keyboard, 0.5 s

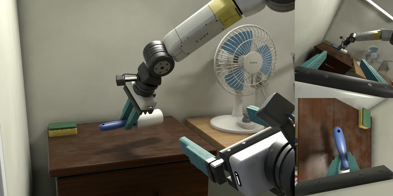R -67 319 1009, -37 82 44, -45 -57 69, 24. L 112 165 479, -30 7 95, 90 -32 30, 110. Camera 396, 0 23 97, 100 0 0

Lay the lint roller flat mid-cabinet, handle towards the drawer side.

R> r3 w14 q21 x24
